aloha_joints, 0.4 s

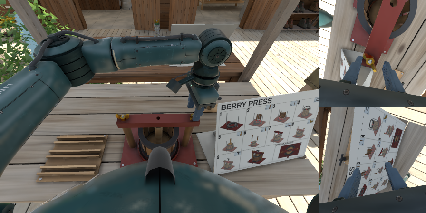R joints 142 104 -111 121 -91 102 74, 337 -460 343, 35 0 -94, -77 -57 -28, 52. L joints 91 -4 -87 85 91 -93 8, 383 -110 245, 0 0 -100, 99 16 0, 44. Torso joints 414. Base. Head 0 49. Camera 108 1 580, 66 0 -75, 0 -100 0
[1.587, -0.065, -1.514, 1.487, 1.582, -1.625, 0.140, 0.40, 2.477, 1.818, -1.934, 2.119, -1.591, 1.787, 1.286, 0.47, 0.414, 0.000, 0.000, 0.000, 0.000, 0.848]

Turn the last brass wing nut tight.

[1.585, -0.066, -1.517, 1.499, 1.579, -1.624, 0.711, 0.40, 2.474, 1.821, -1.938, 2.121, -1.595, 1.782, 1.285, 0.47, 0.416, 0.000, 0.000, 0.000, 0.000, 0.847]
